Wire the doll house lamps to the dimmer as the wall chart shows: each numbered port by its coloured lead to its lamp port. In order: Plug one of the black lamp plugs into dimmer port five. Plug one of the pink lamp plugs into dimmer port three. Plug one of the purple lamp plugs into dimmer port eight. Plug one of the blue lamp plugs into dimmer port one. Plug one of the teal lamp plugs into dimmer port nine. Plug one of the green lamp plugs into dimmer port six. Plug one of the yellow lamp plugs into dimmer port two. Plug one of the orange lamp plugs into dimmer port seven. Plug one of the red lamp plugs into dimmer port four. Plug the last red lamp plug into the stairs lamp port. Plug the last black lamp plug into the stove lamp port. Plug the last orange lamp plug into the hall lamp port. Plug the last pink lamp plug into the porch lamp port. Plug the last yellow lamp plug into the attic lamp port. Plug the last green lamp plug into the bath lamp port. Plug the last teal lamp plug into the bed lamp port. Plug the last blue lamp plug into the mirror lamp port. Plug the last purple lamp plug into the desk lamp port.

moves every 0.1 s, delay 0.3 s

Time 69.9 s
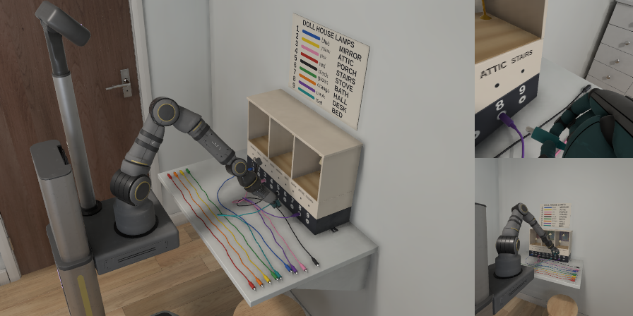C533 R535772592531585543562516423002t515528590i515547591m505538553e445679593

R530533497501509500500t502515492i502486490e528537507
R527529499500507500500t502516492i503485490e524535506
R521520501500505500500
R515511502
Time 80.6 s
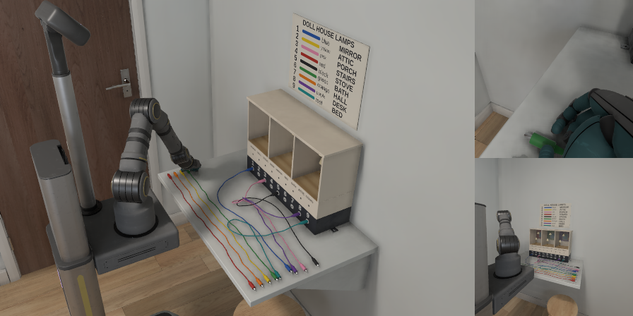C533 R446796685461582542587518546008t514525591i515554592m505536562e420688615

R506504502506500489500
R504504501504500492500
hold
hold
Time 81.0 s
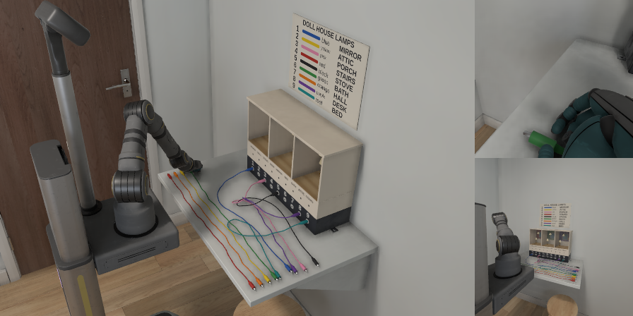C533 R449798686471583547588504547008t515525591i515554592m505536562e412692619

hold
Rt500502500i500497500
Rt500505500i500495500
hold
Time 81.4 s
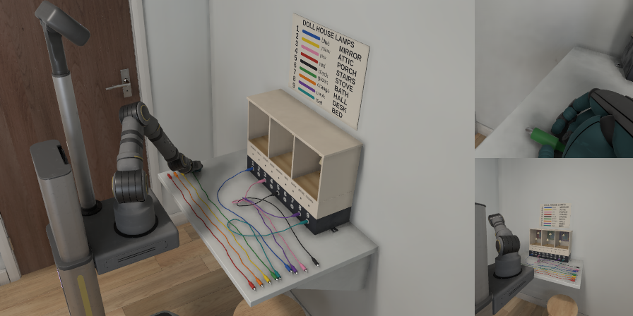C533 R449798686474583549588500547008t515524591i515554592m505536562e410694620

Ri501495500
Rt499497500
Rt500503497i501494497m500500499
Rt501510494i502489493m500500497
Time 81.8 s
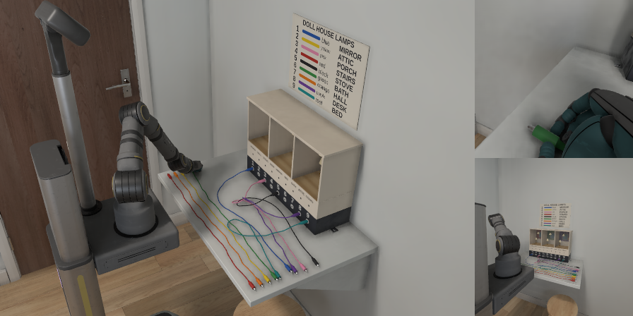C533 R449798686474583549588500547003t515528591i515550592m505536562e410694620

Rt502517491i503486490
R501497499t501511494i502491494m500500497
R503485498500503501500t500508497i501493497m500500497
R505471497500506501500t500506498i501494497e493480486
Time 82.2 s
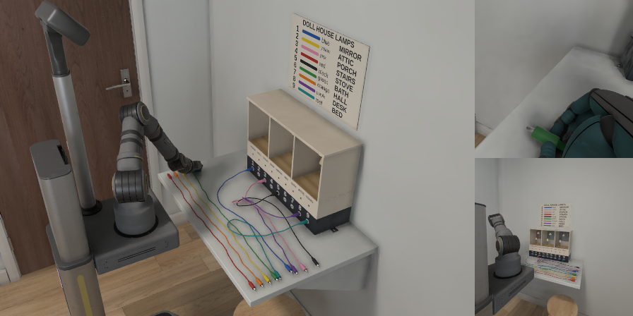C533 R449798686474584549588500547001t515528589i516547591m505536560e410694620

R509458494500512501500m500500497e486473479
R513452492499518502500e480472476
R516450490499522503500t502509496i502492495m500500497
R518450488498523503500t502510495i502490494
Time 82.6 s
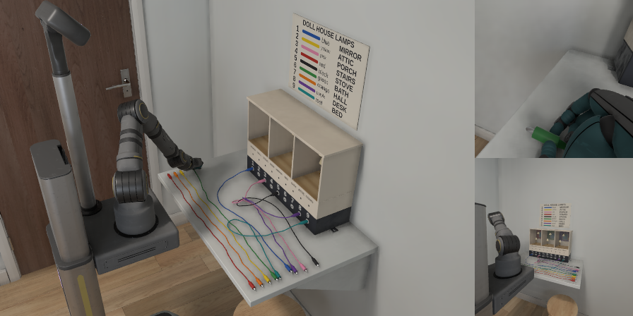C533 R451790686477583550591501541001t515528590i515548591m506536557e408688616

R521455485498524503500t502512494i502489493m500500498
R524461480499524502500t502514493i502487492m500501498
R530471472499524502500t502515492i501486491
R537482463500523502500t502516492i502485490
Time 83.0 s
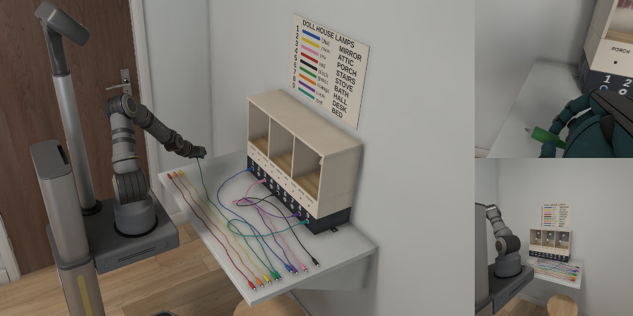C533 R457773682488584553599504515001t515529590i517547591m506536554e399680608

R542492457500522503500
R545499453500522503500
R546503452500522502500t502514493i502486492
R546504451500521502500t502509496i502490495
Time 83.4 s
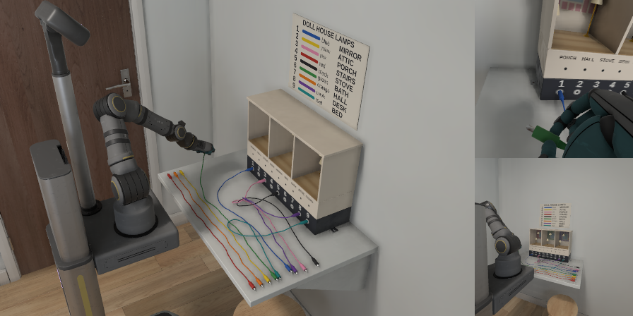C533 R469765670501584555599507488001t515529590i516547591m506537553e395679604

R546504451500521502500t502506497i501493496
R546504450500521503500
R546504451500521502500
R546503451500521502500
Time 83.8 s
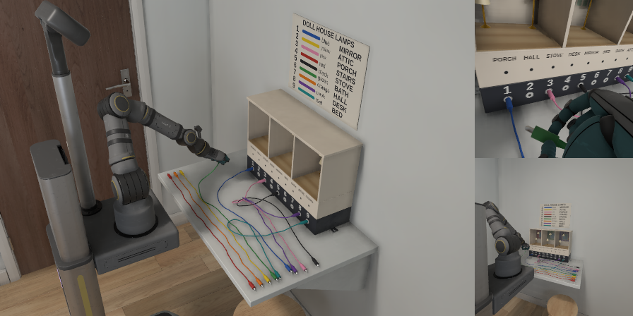C533 R485767653512584553592511463001t515529590i518547592m506537553e399679606

R546503451500521502500
R546504452500521503500
R546509456500520502500
R545514462500519502500
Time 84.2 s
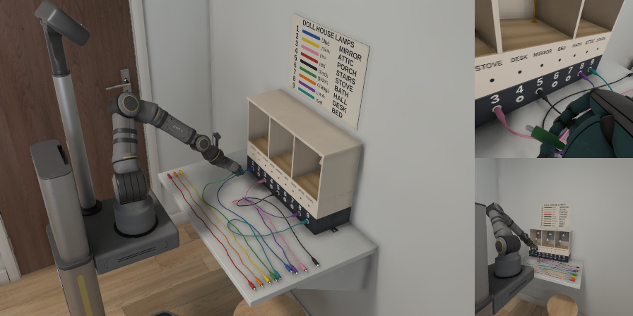C533 R501768636523584549579513441001t516528590i516547591m506537553e407680609

R543522472500517502500t500508497i501492496
R541529483501515502500t501509496i502491495
R538534492501513501500t501511495i502489493
R534537497501511501500t502513494i502488492
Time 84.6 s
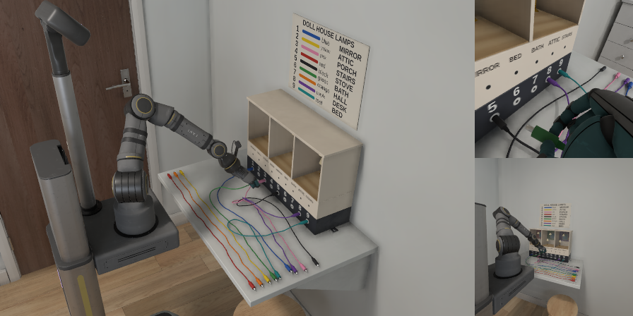C533 R517772622531585543563515424001t516528590i516547591m506537553e420686614

R531536500501509501500t502514492i500486490
R528532502501507500500t502516491i502485489
R522522503500505500500
R515513504
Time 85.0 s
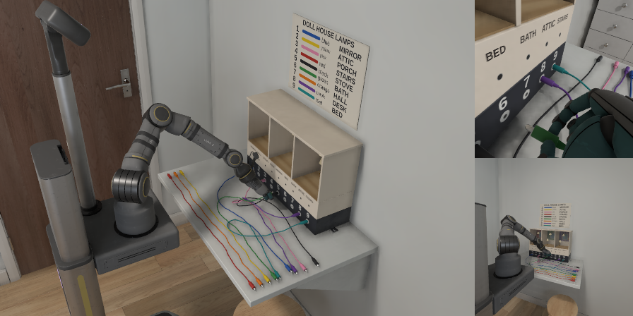C533 R530785620535585539551517416001t516529590i515547591m506537553e432699620

R508505503t501513493i503486491
Rt501509496i502490494
Rt500506498i501493496
R501499500
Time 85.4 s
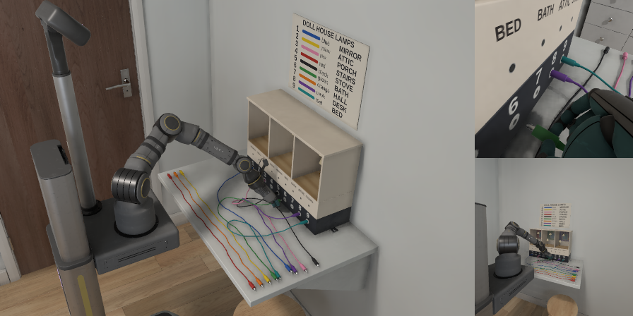C533 R536791621537585537547517413001t516529590i516547591m506537553e437708621

hold
hold
R504500501500498501500
R508500503499497502500
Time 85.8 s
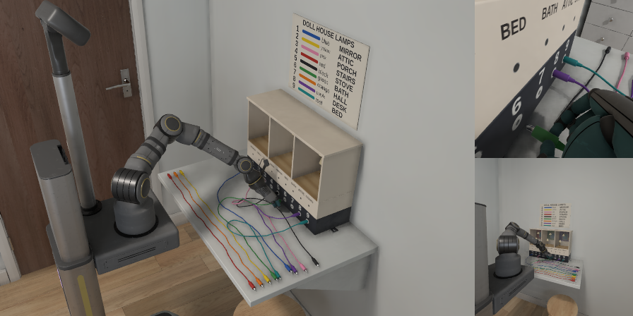C533 R536791621537585537547517413001t516529590i515547592m506537553e437708621

R511500504499497502500
R510500504
hold
Rt502507496i502492495
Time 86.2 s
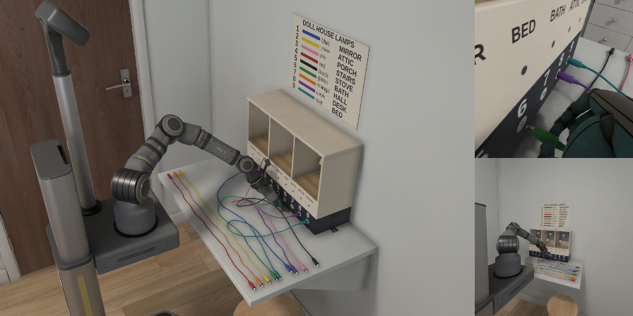C533 R539791622535586537549517415001t516528590i515547592m506537553e440708620

Rt502509495i502490494
Rt502511495i502489493
Rt501512494i502487491
Rt502515493i503485490
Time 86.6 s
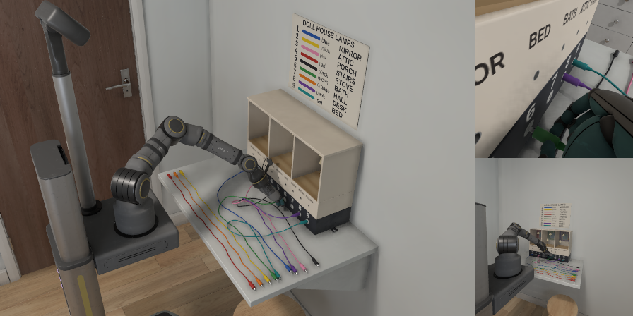C533 R540791623534586537549517415001t516529590i516548592m506537553e441709620

R504500503t502515492i502484488
R505500504500501500500i503484489
R507500505
R508500505
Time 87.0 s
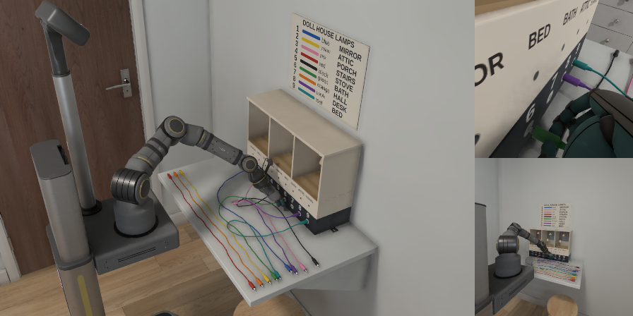C533 R540791623534586537549517415001t515529590i515548591m506537553e441709620

R508500506
R508499506
R507500505
R504499504501500500500
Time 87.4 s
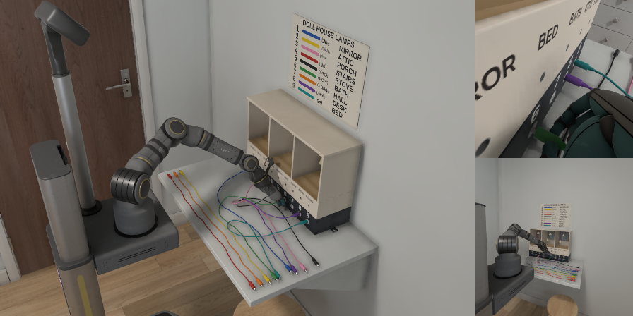C533 R541791623535586537548517414001t514529589i515548591m506537553e442711620

R501500502
R498500500
R497500500
R498500500
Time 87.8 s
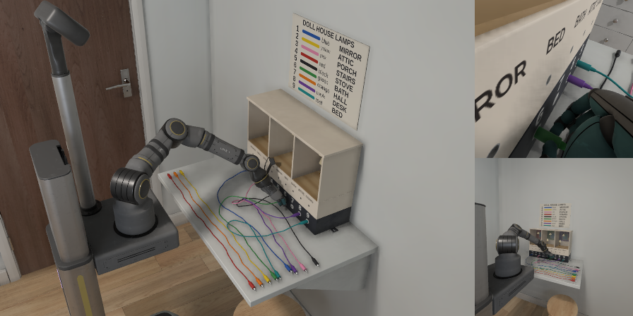C533 R542791624535586537548518414001t514529589i515548591m506537553e442711620

hold
hold
Rt501508496i502492495
Rt499500500i500499500
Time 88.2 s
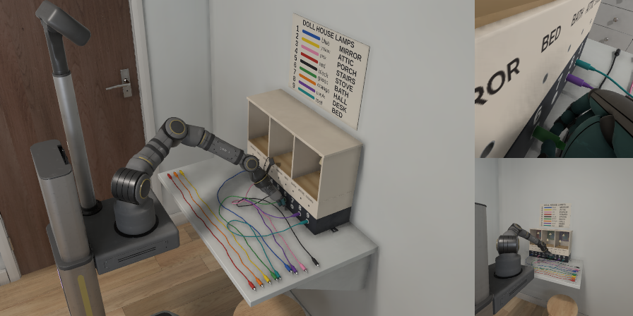C533 R541792624535586537548518414001t516529590i515547591m506537553e441710620

Rt500499500i500501500
Rt500498500i500501500
Rt500498500i499501499
Rt500497500i500502499
Rt500496500i499503499
Rt500498500
hold
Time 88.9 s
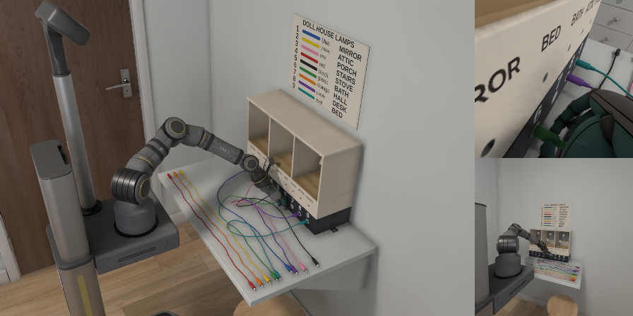C533 R541792624535586537548518414004t516527590i515550592m506537553e441710620

Ri500502500m500499504
Rm500499506
Rt499500501i500501501m500498506
Rm500500505
